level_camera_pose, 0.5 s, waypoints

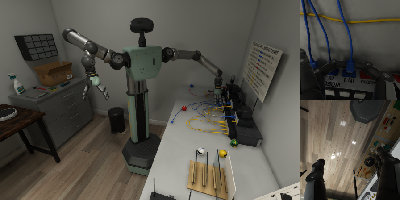R -367 417 852, 0 100 0, 100 0 8, 126, tips 0 -75 145, 23 74 147, 0 74 147, -23 74 147. L 714 748 1375, 9 99 -10, 33 6 94, 15, tips 0 18 128, 23 -103 129, 0 -14 130, -23 -104 128. Base. Camera 764, -1 46 89, 100 2 0
R408604463500600500600500508126t500500500i500500500m500500500r500500500 L678687594509599490533506594015t500500500i500500500m500500500r500500500 B500500500

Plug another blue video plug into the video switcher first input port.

L679687593508599489535508594001t500479485m500533472r500500501
